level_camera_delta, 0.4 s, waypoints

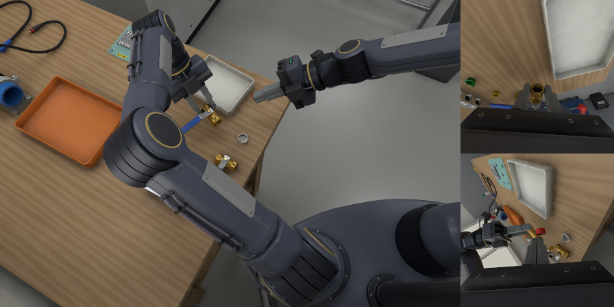R 42 671 421, -86 51 -3, 49 80 -36, 0. L -91 708 417, 38 88 -29, 80 -15 58, 28. Camera 779, -4 92 38, 100 4 0

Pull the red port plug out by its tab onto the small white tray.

R467509539470518488500 L494520499492499512472
